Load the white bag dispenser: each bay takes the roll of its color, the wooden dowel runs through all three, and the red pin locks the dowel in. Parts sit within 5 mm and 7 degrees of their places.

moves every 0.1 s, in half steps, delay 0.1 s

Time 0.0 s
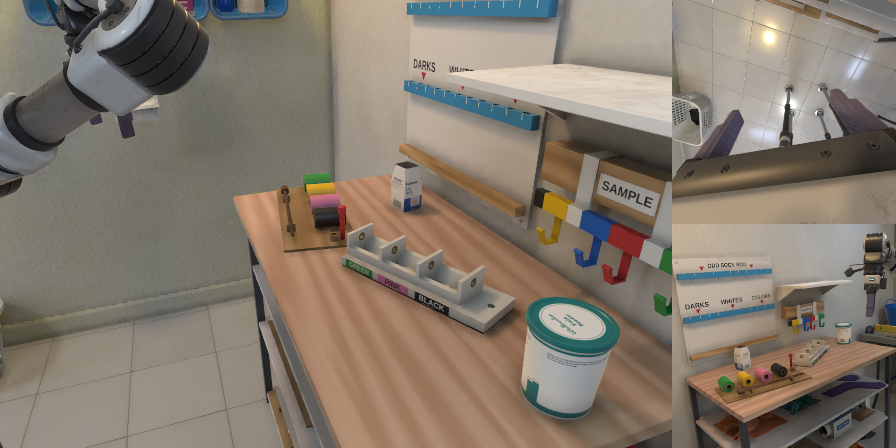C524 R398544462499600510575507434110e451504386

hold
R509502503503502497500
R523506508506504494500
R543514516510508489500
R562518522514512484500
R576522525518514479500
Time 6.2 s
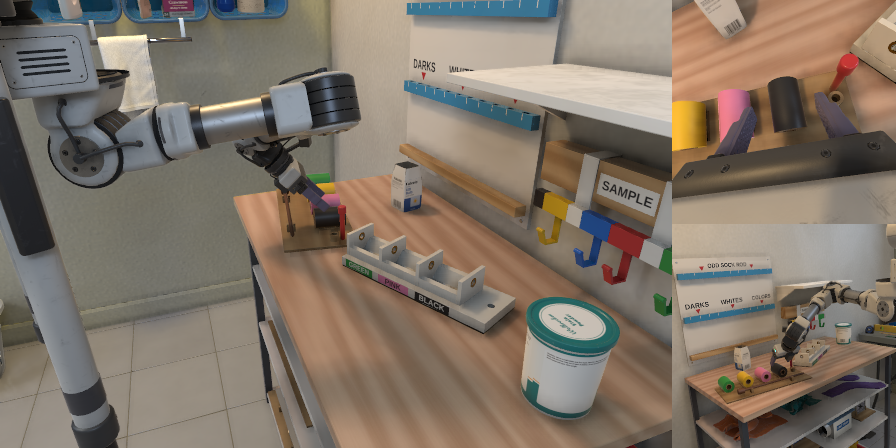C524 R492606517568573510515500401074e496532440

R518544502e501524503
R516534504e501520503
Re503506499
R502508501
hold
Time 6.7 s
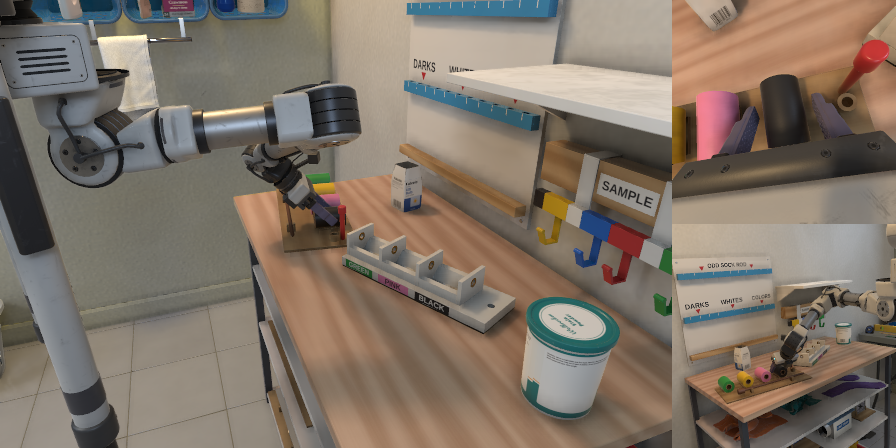C524 R496614518568573510515500401067e497537441

R500500500502500501476
hold
R500498500500500500500
R500500500
hold
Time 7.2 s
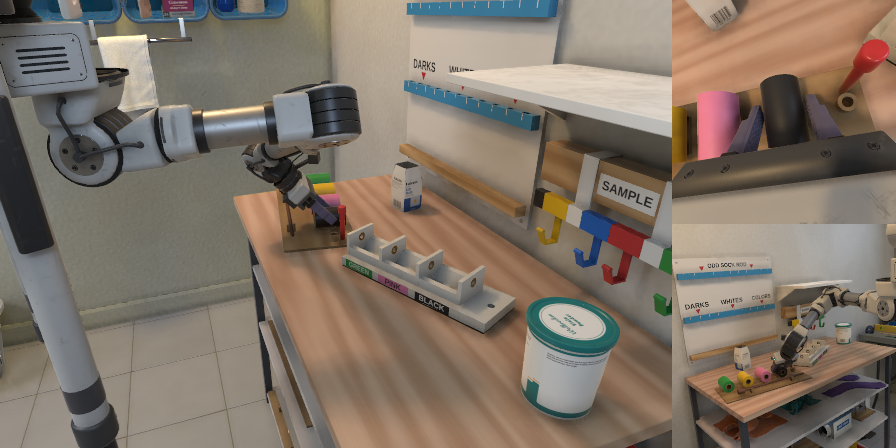C524 R495614518568573510515501401049e497537440

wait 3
R500480500
R500456500
R500428500
R501412498500502500500
R510404489500506500500
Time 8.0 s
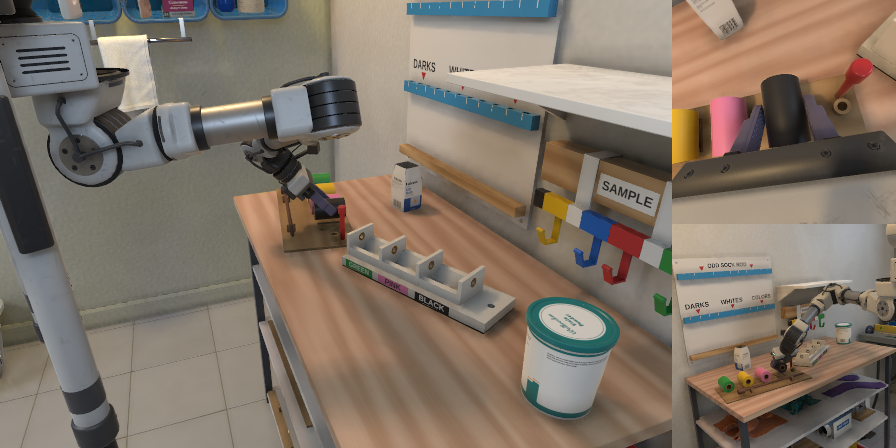C524 R495606518568573510515500401049e496532439

R520410473500510500500
R539434446500518500500
R556458422500526500500
R569482408500532500500e491480425
R571494402500534500500
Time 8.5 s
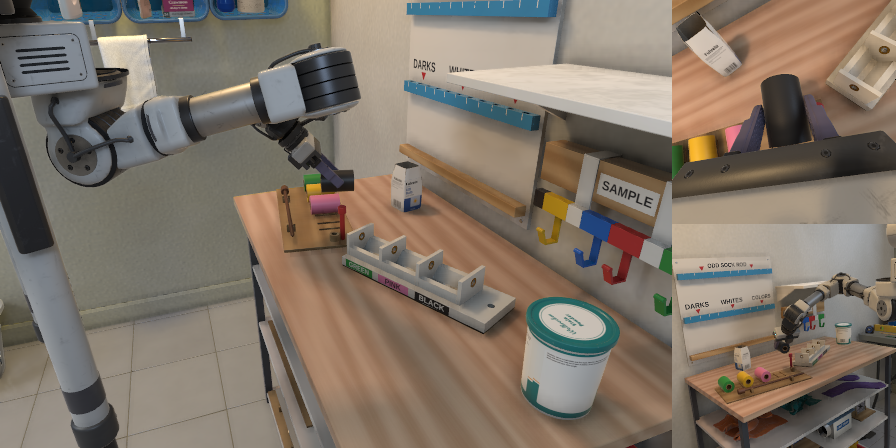C524 R502587508568573503503501400049e495522426

R570500400498534499500
R570500400498534499500
R568500399500534500500
R568500399501534498500
R568500399501534498500
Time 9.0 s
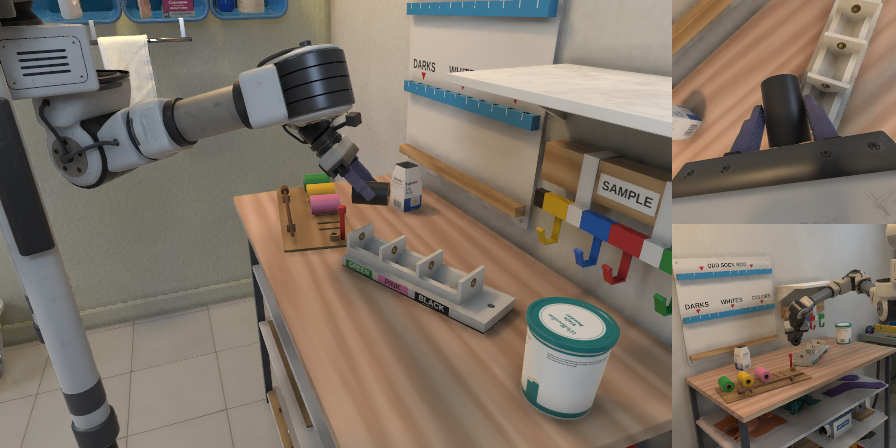C524 R520587483566573482474500404049e492520408

R567500401498534499500
R567500401500534500500
R567500401500534500500
R567498401500534500500
R566502405498534499500
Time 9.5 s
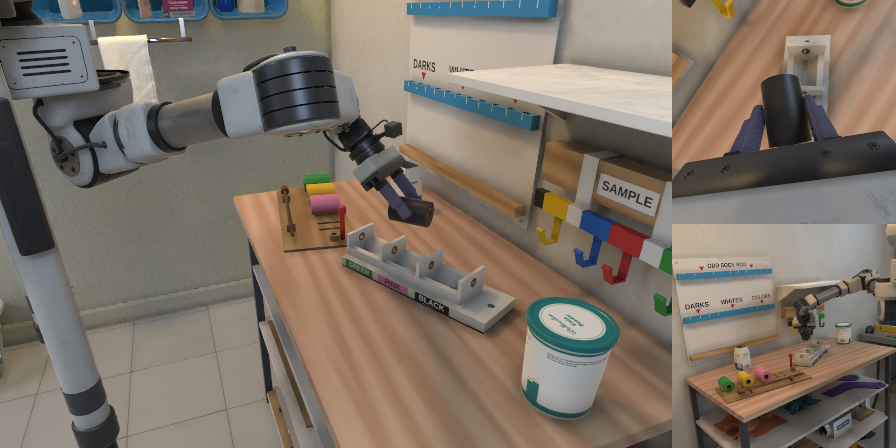C524 R537587457557573464446501416049e488521394

R558518415498530499500
R547536430499524497500
R529544455501514498500
R513540481500506500500
R503524497
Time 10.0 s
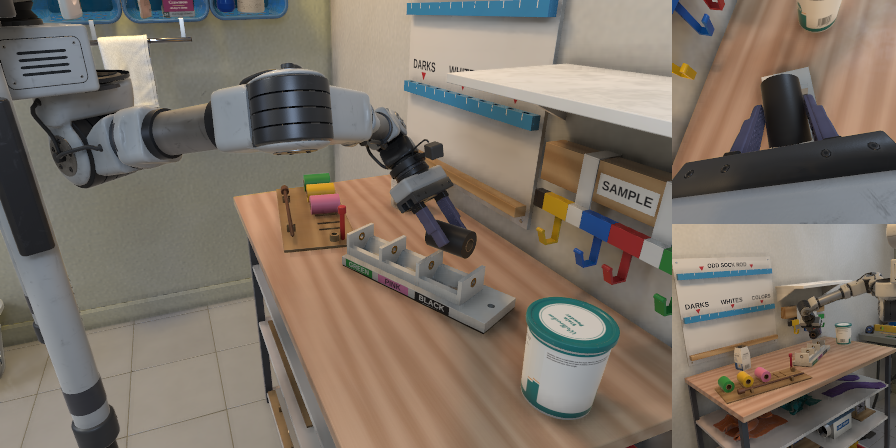C524 R550593437548573451428501431049e486525388

hold
hold
hold
hold
R497520501
R497540503
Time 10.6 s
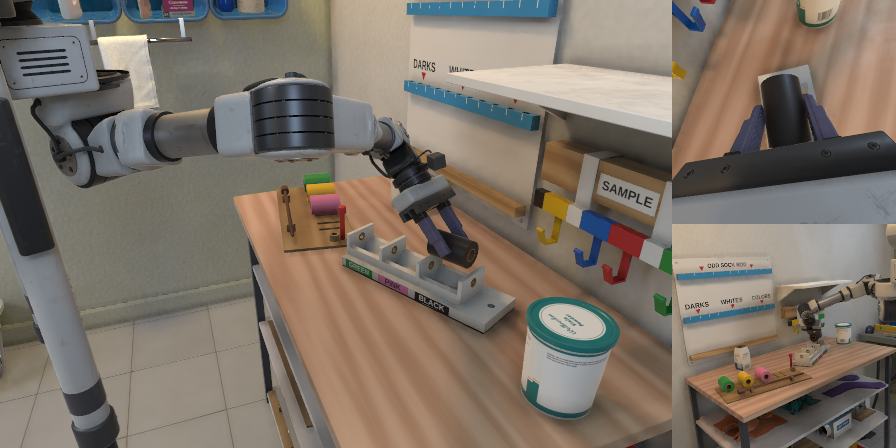C524 R551596437547573451427500431049e487527389

R497554503499500497500
R499550502
R499540502500500500500
R500526500
R500514500
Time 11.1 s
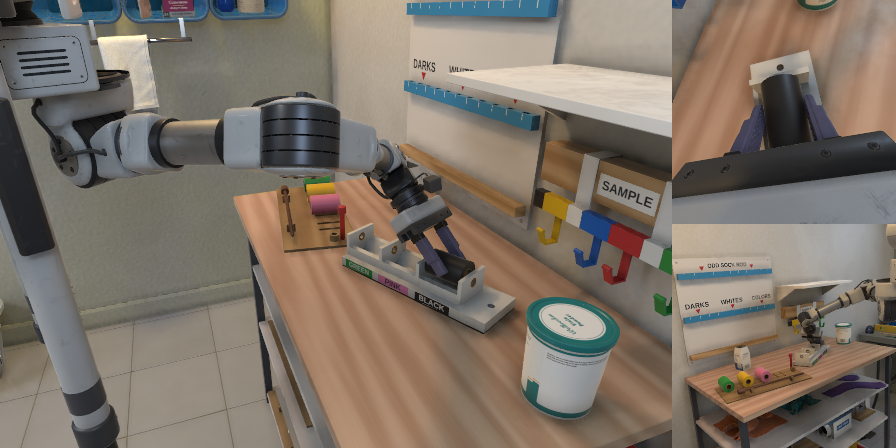C524 R550607437548573450427501431049e489533390

hold
R500500500
hold
R500500500500500500515
hold
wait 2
